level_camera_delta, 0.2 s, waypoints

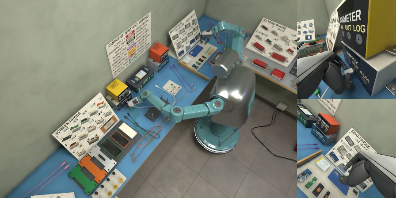R 477 1253 1378, -2 100 -3, -83 0 56, 11, tips 15 28 124, 15 65 125, 6 44 75. L -176 1448 864, -40 84 36, 71 4 70, 5, tips 18 -33 106, 19 -59 108, 6 -46 63. Base. Camera 1474, -1 85 53, 100 1 0

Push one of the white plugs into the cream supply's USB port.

R499500499500500500501t500500500i500501499m500500499 L498499503500500500495t500492496i501509495m500500500 B500500500
